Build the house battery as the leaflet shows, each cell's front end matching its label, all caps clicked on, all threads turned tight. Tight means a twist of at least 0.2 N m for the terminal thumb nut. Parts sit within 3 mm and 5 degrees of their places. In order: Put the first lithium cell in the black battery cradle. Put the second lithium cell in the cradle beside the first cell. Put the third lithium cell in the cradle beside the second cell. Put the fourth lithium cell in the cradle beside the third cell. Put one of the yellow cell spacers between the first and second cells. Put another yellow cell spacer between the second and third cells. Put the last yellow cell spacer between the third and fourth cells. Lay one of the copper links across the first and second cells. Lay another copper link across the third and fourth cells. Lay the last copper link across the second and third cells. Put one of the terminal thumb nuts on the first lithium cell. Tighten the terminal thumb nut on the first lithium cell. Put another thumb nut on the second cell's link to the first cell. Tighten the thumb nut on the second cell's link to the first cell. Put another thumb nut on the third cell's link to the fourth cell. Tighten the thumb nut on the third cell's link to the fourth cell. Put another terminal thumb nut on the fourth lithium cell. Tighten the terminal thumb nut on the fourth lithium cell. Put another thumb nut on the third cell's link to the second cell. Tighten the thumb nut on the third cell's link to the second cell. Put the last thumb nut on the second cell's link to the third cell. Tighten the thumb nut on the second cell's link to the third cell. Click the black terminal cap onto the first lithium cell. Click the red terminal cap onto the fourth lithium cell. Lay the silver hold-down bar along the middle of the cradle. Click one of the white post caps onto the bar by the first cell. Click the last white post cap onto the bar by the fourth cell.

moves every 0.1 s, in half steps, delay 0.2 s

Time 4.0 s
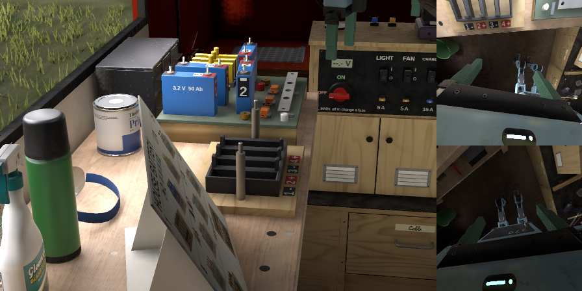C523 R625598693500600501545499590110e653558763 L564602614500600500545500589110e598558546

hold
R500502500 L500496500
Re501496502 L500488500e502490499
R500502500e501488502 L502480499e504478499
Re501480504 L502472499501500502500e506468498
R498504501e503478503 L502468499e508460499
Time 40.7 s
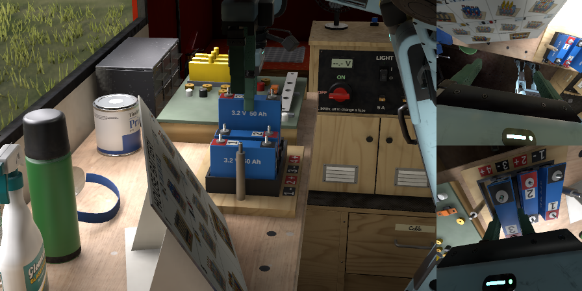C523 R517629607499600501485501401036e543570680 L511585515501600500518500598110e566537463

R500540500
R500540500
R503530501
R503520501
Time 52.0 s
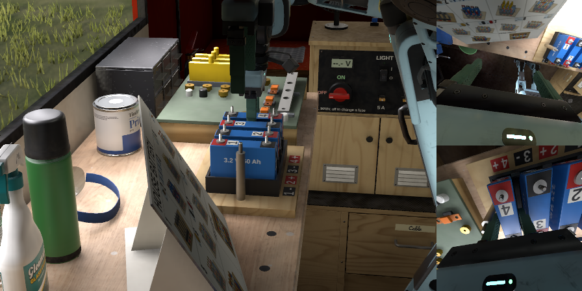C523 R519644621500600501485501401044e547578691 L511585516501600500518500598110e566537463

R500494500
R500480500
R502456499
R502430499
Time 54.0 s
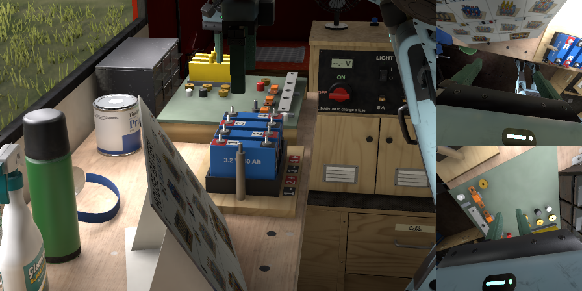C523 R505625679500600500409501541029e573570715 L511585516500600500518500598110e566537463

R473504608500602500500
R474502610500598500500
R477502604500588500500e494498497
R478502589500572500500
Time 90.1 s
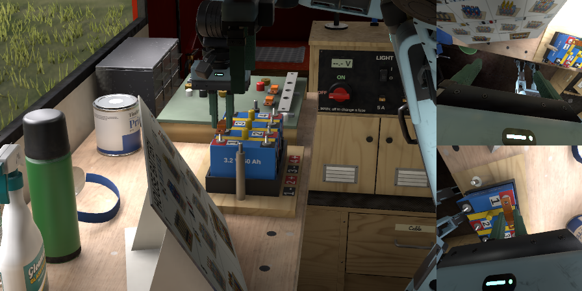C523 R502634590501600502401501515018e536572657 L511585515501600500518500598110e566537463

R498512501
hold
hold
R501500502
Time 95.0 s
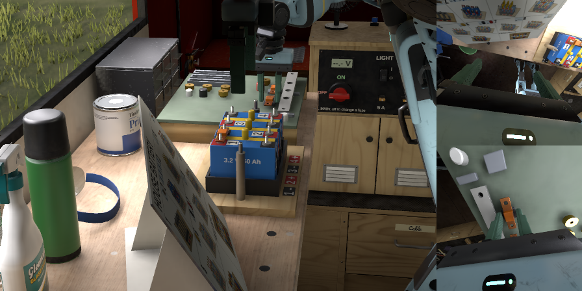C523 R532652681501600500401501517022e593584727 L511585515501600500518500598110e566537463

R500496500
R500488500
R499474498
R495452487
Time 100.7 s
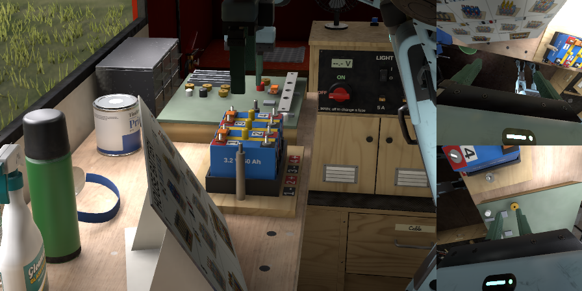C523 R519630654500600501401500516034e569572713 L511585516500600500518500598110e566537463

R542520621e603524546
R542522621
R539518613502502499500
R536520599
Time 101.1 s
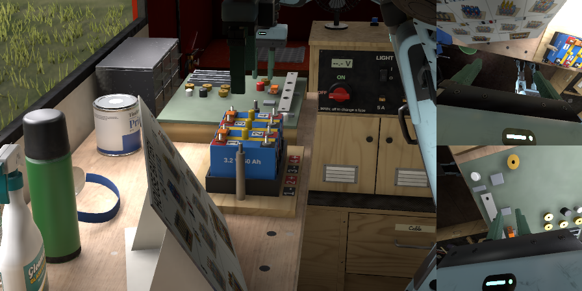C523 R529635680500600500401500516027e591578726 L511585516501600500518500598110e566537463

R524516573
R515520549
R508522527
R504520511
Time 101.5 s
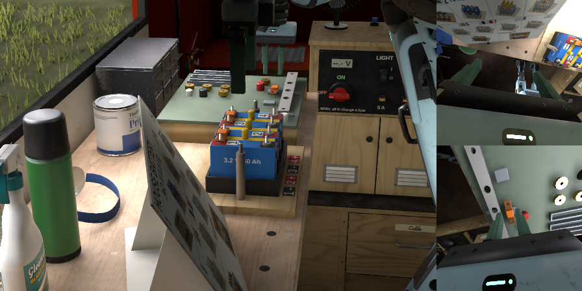C523 R536639700500600500401500517027e607582730 L511585516501600500518500598110e566536463

R499512503
hold
hold
hold
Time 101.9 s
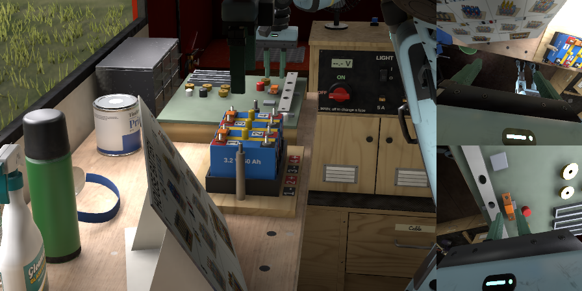C523 R537643704501600500401500517027e610584730 L511585516501600500518500598110e566536463

hold
R500500500
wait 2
R500508500500500500495
R502518499
R502522499
R502522499499500498500
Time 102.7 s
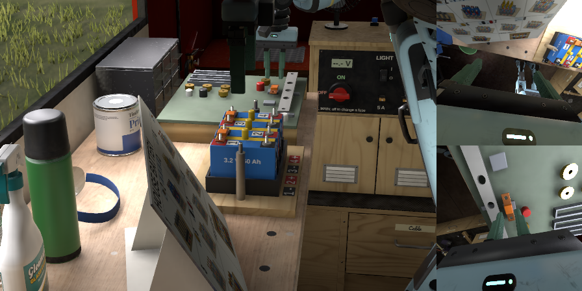C523 R537644704500600501401500517022e609584730 L511585515501600500518500598110e566536463

R500520500
R498518501
R500516500
R500514500
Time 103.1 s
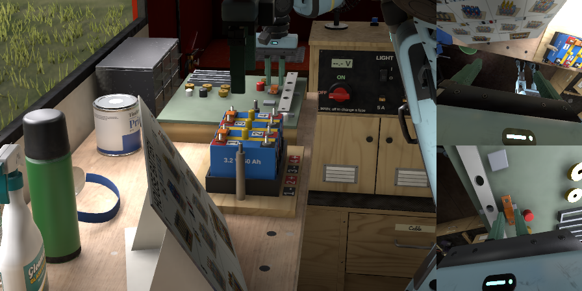C523 R537648704501600500401501517022e609585730 L511585516501600500518500598110e566536463

R500508500
R500504500500500500478
hold
hold
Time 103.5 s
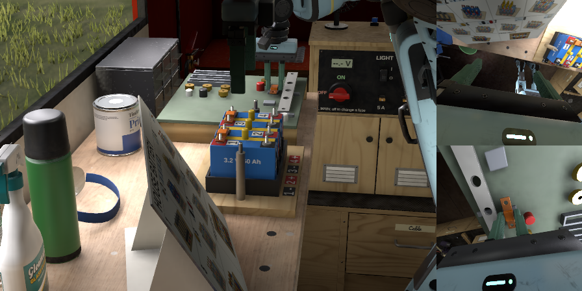C523 R537651704501600500401501517022e609585730 L511585516501600500518500598110e566536463

hold
R500498500
R500488500
R501474497
R499454485
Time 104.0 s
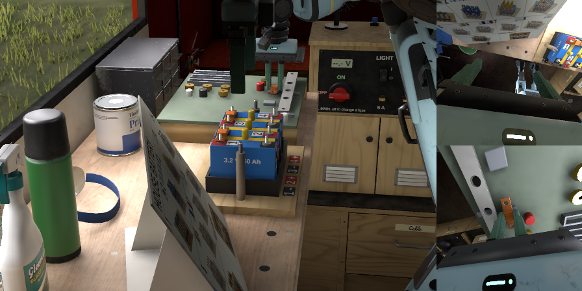C523 R537651704501600500401501517018e609585730 L511585515501600500518500598110e566536463

R497440465
R493450429e466478496
R489464397e445474491
R489476380e424478482
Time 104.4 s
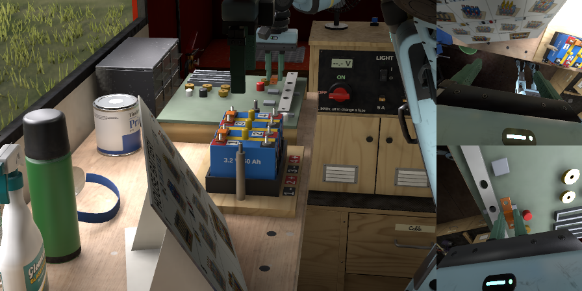C523 R537643701501600500401501517018e608584730 L511585516501600500518500598110e566536463

R487478373e413476475
R489482372e406474465
R487478373e402470456
R489480372500498500500e399470446
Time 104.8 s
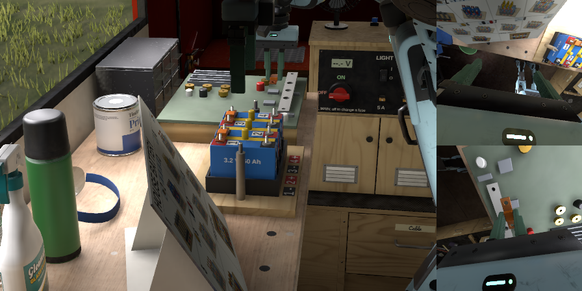C523 R535636676501600501402501517018e592578726 L511585515501600500518500598110e566537463

R489482372e397472433
R488478370e400472423
R488478370e407472414
R487480373e414478406
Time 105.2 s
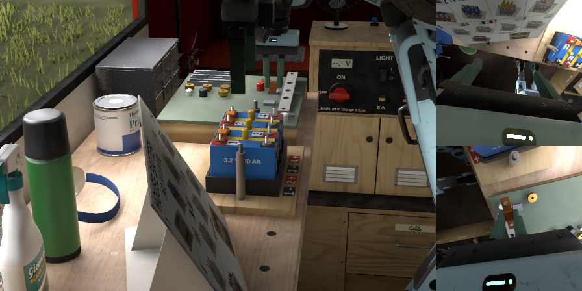C523 R532632649501600502401500517018e571572715 L511585516501600500518500598110e566537463

R488480374e423476398
R488480379
R490482387
R492492411
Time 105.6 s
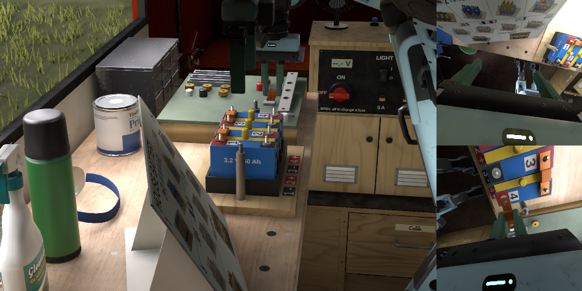C523 R529628622501600502401500517018e552566694 L511585516501600500518500598110e566537463

R494500435
R495512462
R498520480
R499520494
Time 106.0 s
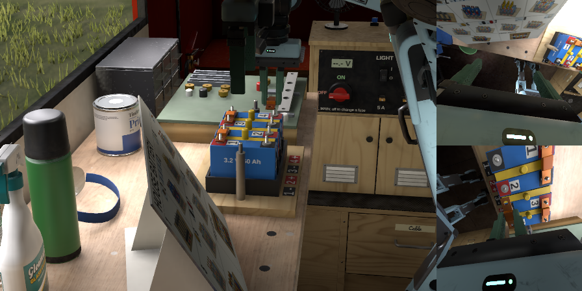C523 R527625601500600502401500517018e543565676 L511585515501600500518500598110e566537463

R499514498
hold
hold
hold
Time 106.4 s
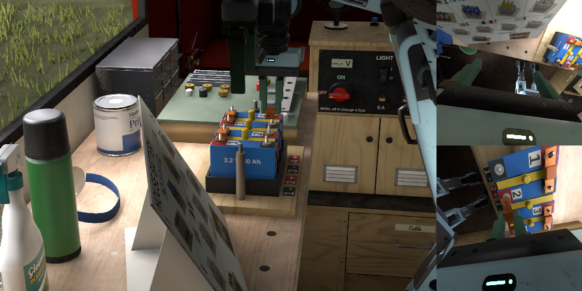C523 R527629599500600501401500517018e541567674 L511585516501600500518500598110e566537463

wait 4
R500510500e500498500
R500520500
R500524500
R500524500
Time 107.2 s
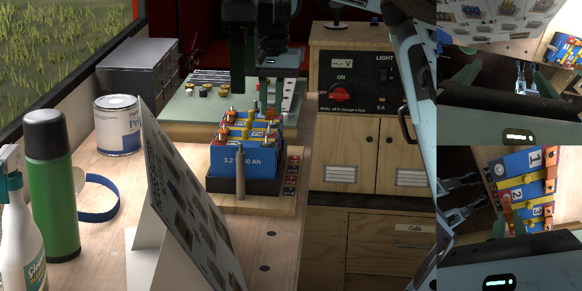C523 R527630599500600501401500517018e541567674 L511585515501600500518500598110e566537463

R500524500
R500522500
R498514501
hold
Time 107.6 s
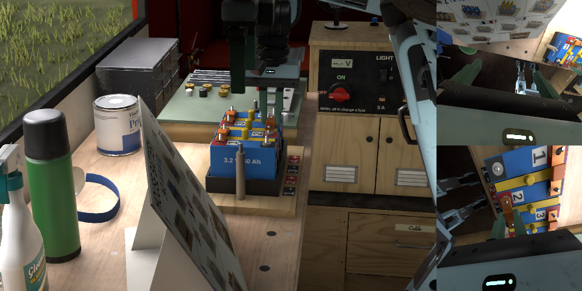C523 R527635599500600501401500516018e540569674 L511585516501600500518500598110e566537463

hold
R500500500500500500511
hold
hold
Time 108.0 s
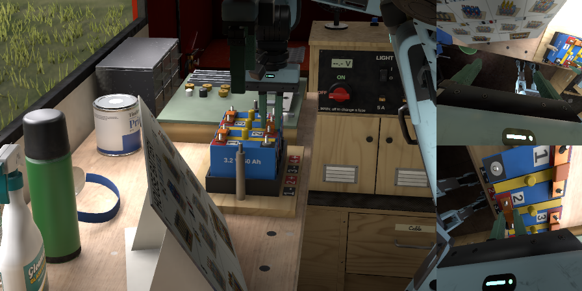C523 R527637599500600501401500516018e540571674 L511585515501600500518500598110e566537463

hold
R500498500
R500486500
R501472502
R499454507
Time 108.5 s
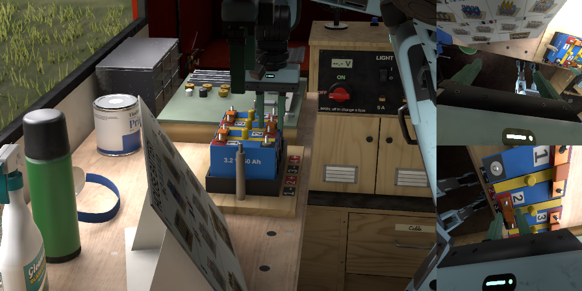C523 R527637599500600501401500516029e540571674 L511585515501600500518500598110e566537463

R497446515
R495456528500490500500e516476525
R492476543500476500500e519488538
R487494567500460500500e525506557
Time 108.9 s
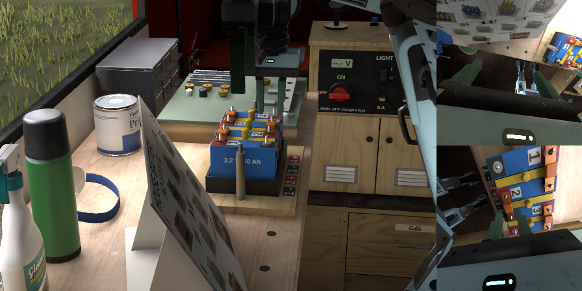C523 R527628600500600501401500516029e542566676 L511585515501600500518500598110e566537463

R484508591500446500500e534524577
R480516609500432500500e540544585
R479520619500422500509e547558590
R478518622500418500500e555548584
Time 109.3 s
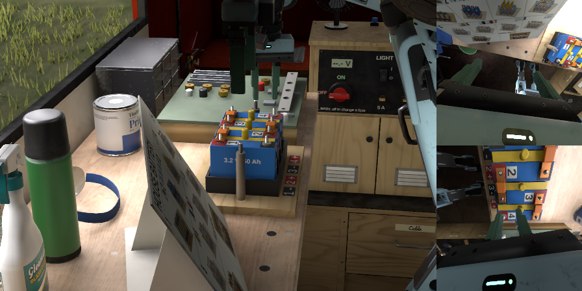C523 R524626614500600501401500489029e547567687 L511585515500600500518500598110e566537463

R477518620500420500500e561530574
R480518605500432500500
R485524588500446500500
R488534561501464502500
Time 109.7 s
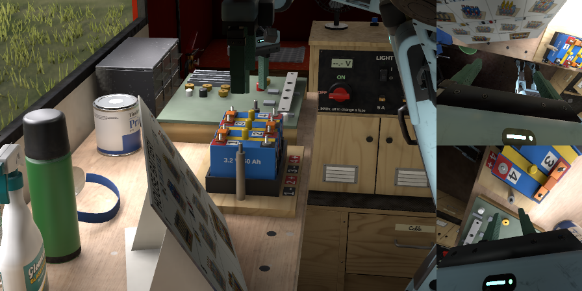C523 R519630639501600500423500436038e559577706 L511585516500600500518500598110e566537463

R490542540501482502500
R495548521502494499500
R499546507
R501538502
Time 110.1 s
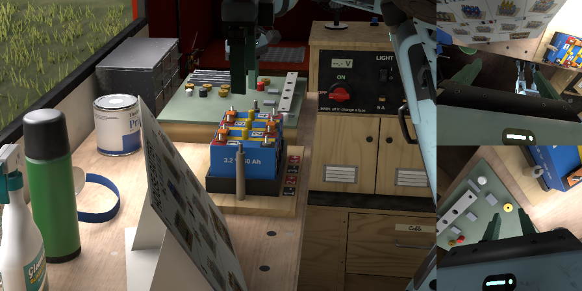C523 R517637654501600500444500417038e567582713 L511585516501600500518500598110e566537463

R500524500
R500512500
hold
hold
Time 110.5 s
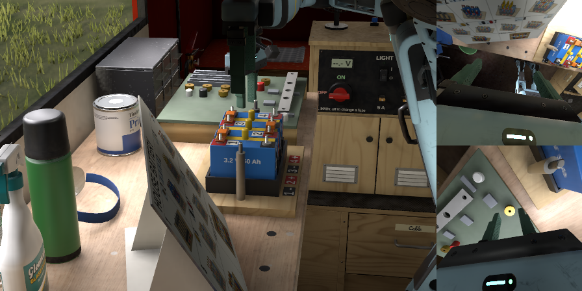C523 R517645655501600500444501417038e567586713 L511585515501600500518500598110e566537463

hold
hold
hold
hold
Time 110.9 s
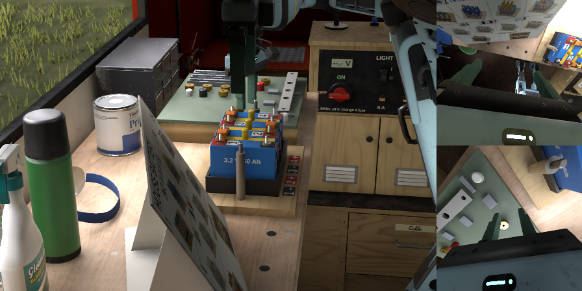C523 R517645655501600501444501417038e567586713 L511585515501600500518500598110e566537463

R497496506500496500500
R493494516500494500500
R486488528500488500500e508488507
R484486536498484501500
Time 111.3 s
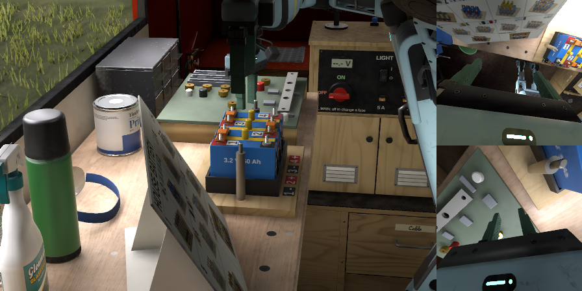C523 R517645655501600501445501416038e567586713 L511585515501600500518500598110e566537463

R486492533498486501500
R490502524500490500500
R493510513
R496512505
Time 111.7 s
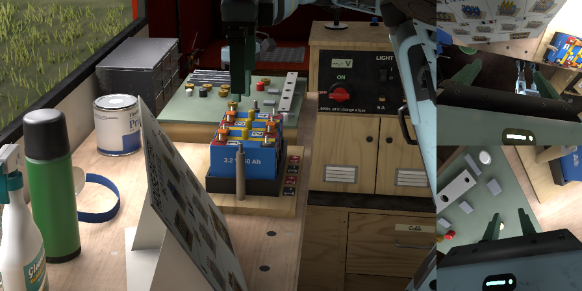C523 R514643662501600500453500412038e569584715 L511585516501600500518500598110e566537463

hold
hold
hold
hold
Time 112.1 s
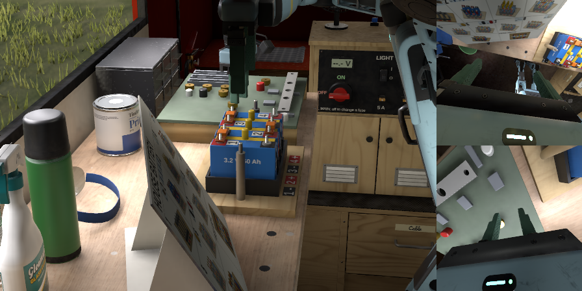C523 R513645664501600500455501411038e570585715 L511585515501600500518500598110e566537463

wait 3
R498498508
R493496520
R488492536
R485488547
R486494544
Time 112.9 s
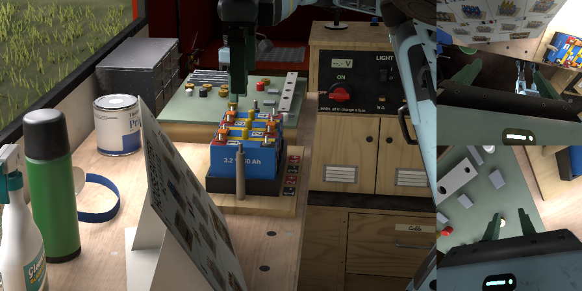C523 R512644666501600500455501411038e570585716 L511585515501600500518500598110e566537463

R489504534501498502500
R494510517
R497510506500500500500
R500508500
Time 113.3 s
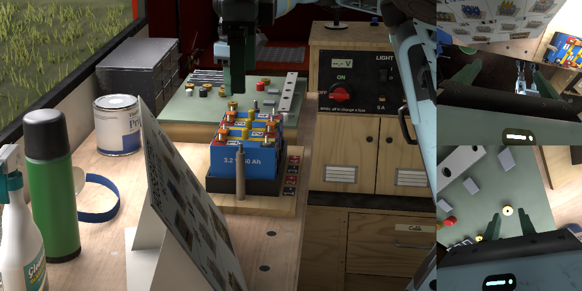C523 R509643674501600500456501410038e573585717 L511585516501600500518500598110e566537463

hold
R500500500
hold
hold
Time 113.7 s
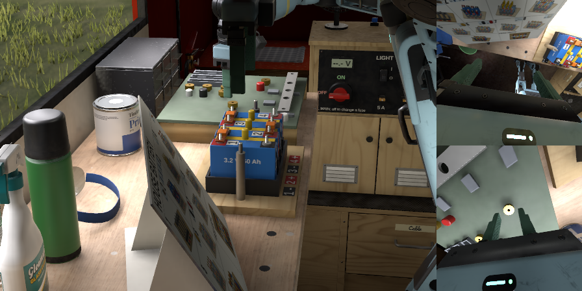C523 R509645675501600500456501410038e573586718 L511585515501600500518500598110e566537463

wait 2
R500508500
R501516502
R501526502
R500528500e500504500
R500526500
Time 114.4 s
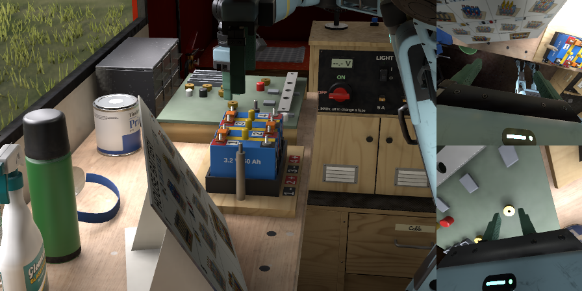C523 R509647675501600500456501410038e573586718 L511585515501600500518500598110e566537463

R500516500
R502508499
R500502500500500500462
hold
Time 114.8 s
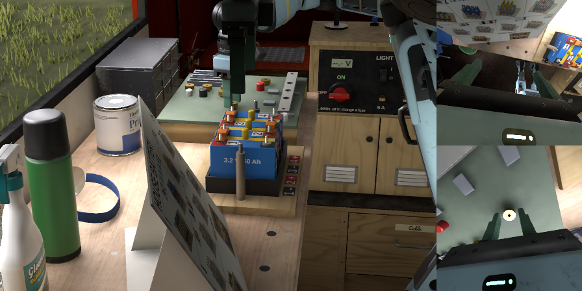C523 R509652675501600500456501410038e573588717 L511585515501600500518500598110e566537463

R500500500
hold
hold
R500488500
R500474500
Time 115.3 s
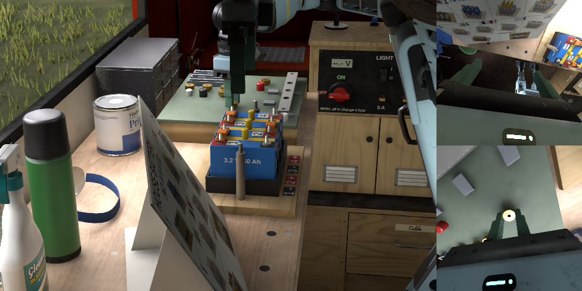C523 R509652675501600500456501410025e573588717 L511585515501600500518500598110e566537463

R500450491
R498436480500498500500
R496438456500488500500
R494452430502476499500e461474471
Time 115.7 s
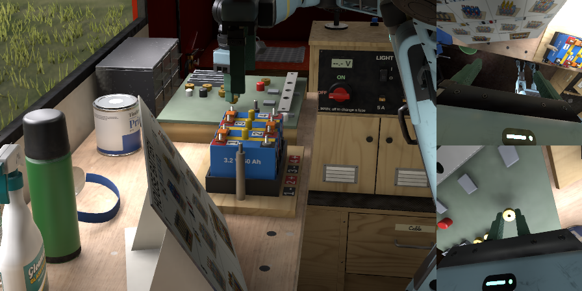C523 R509646675501600500456500410025e573586717 L511585516501600500518500598110e566537463

R493464404502462499500e447476458
R491468384500452500500e434482443
R490470373500446500500e431484433
R489468372500442500500e431482424
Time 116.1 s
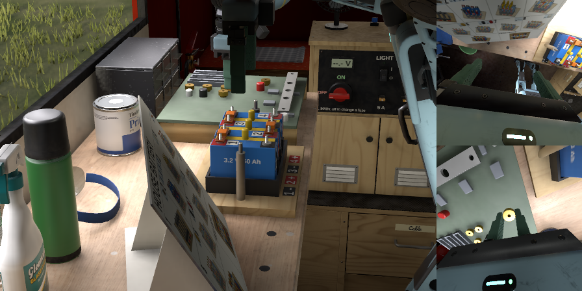C523 R508635661501600501471501404025e565581712 L511585516500600500518500598110e566537463

R489468369498440501500e432482414
R490472371498440501500e439484410
R489468372498438501500e446480402
R490468373500438500500
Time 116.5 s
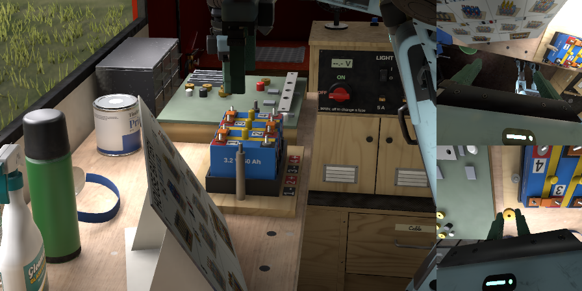C523 R505629634501600501513501401025e550577695 L511585515501600500518500598110e566537463

R490470373500442500500
R491474375500446500500
R490476387499454503500e477484396
R493484404499464503500
